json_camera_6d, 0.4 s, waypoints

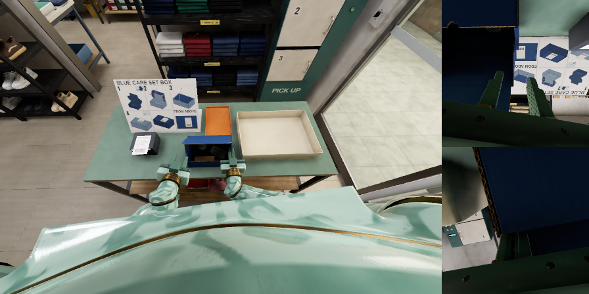R 51 13 735, -4 -80 59, -100 5 0, 2. L -171 50 624, 1 -54 84, -97 -20 -12, 37. Base. Camera 1546, 0 -50 -87
{"right": {"position": [0.051, 0.013, 0.735], "rotation": [0.029, 0.593, 0.805, -0.999, 0.049, 0.000], "gripper": 0.002}, "left": {"position": [-0.171, 0.050, 0.624], "rotation": [-0.231, 0.818, 0.526, -0.973, -0.200, -0.116], "gripper": 0.037}, "base": [0.000, 0.000, 0.000]}

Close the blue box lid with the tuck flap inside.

{"right": {"position": [0.052, 0.013, 0.736], "rotation": [0.033, 0.596, 0.802, -0.999, 0.046, 0.006], "gripper": 0.000}, "left": {"position": [-0.149, 0.004, 0.548], "rotation": [-0.699, 0.667, 0.258, -0.713, -0.673, -0.197], "gripper": 0.046}, "base": [0.000, 0.000, 0.000]}
